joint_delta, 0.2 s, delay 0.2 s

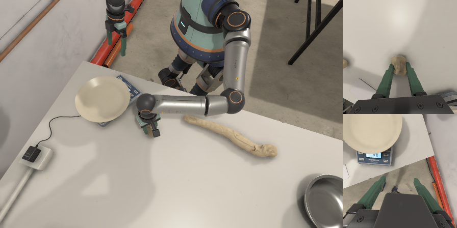R joints 111 16 -104 93 -81 75 -124, 467 -13 136, 21 7 -98, 34 -94 1, 80. L joints 69 58 -70 87 79 -92 -62, 474 365 18, -1 0 -100, 100 4 -1, 32. Torso joints 328. Camera 569 679 835, -23 -38 -90, -90 44 4

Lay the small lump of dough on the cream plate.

L573461529485520405520499
